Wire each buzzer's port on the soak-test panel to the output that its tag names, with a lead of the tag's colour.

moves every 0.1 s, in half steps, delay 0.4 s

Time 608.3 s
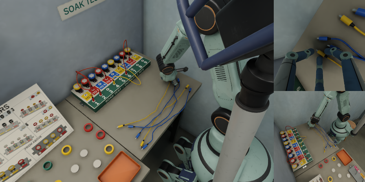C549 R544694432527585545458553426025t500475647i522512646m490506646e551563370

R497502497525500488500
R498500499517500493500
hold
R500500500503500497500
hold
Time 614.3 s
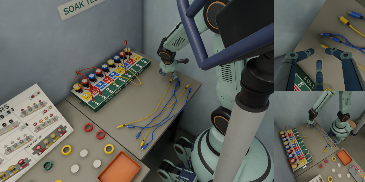C549 R541684433517594529453534419036t500475647i523513647m477513647e559559364

R497500501489498507500
hold
hold
hold
hold
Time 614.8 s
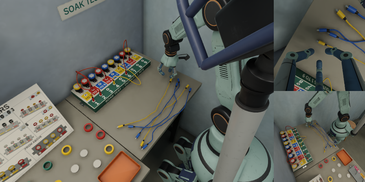C549 R540684433502600504450505413036t500475647i523513647m477513647e560561371

hold
hold
Rt500498500i498499500
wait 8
R500492500498510499500
R499484497497522501500
R496472494499530502500
R491462489500536500500
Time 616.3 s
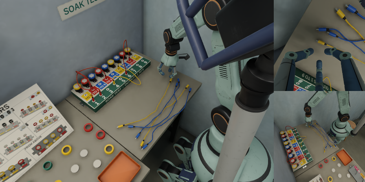C549 R539684433501600503450503413036t500473647i521512646m477513647e560561371

R477462473500538500500
R462468457499538502500
R448476442499538502500
R442484434497536501500
R439490430497536501500
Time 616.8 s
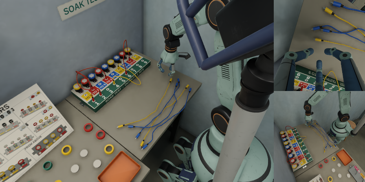C549 R538677431501600502430502428036t500473647i521512646m477513647e561560368

R439494430497538503500
R437498430499540504500
R437500430499538502500
R437500430497538501500
R439500430497538503500
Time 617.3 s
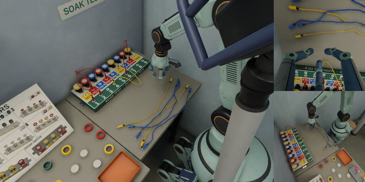C549 R523672415501600501410502457036t500473647i521512646m477513647e562556358

R440500429497538503500
R438500428497538503500
R437502430497538503500
R439502430497538503500
R437502430499540504500
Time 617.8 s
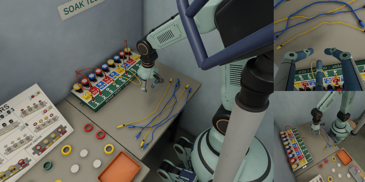C549 R506672396501600500400501491036t500473647i521512646m477513647e561555353

R437502430499540502500
R437506430497538501500
R439512432497538503500
R449522440497538503500
R461532453497536503500
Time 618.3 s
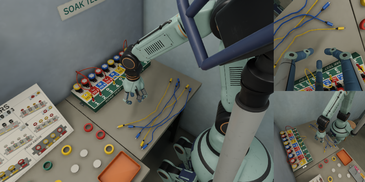C549 R490672376499600500404499527036t500473647i521512646m477513647e556556352

R477540475497532501500
R492542493497526501500
R499534502499514502500
R501522503
R502510501
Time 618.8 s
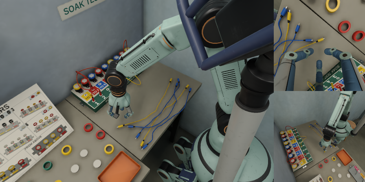C549 R476678361498600500419499558036t500473647i521512646m477513647e546560351

hold
R500500500
hold
hold
R499510491
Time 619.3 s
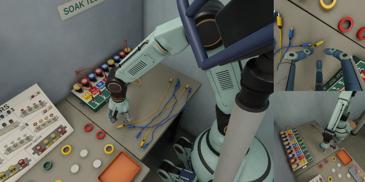C549 R476684361498600499424499565036t500473647i521512646m477513647e541562352

R500522483
R499532478
R498536482
R499530489
R501522498
R500510500
hold
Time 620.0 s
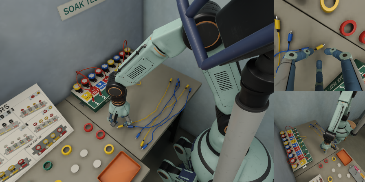C549 R476688358498600500424499565036t500473647i521512646m477513647e539564351

R500500500
R500500500498502499500
hold
R500500500500500500500
hold
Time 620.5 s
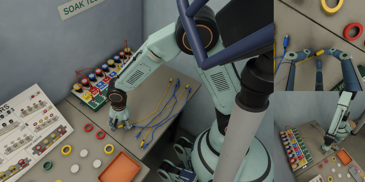C549 R475693356498600500424499565036t500473647i521512646m477513647e535566351

Rt500501500m501500500
hold
hold
hold
Rt500501500
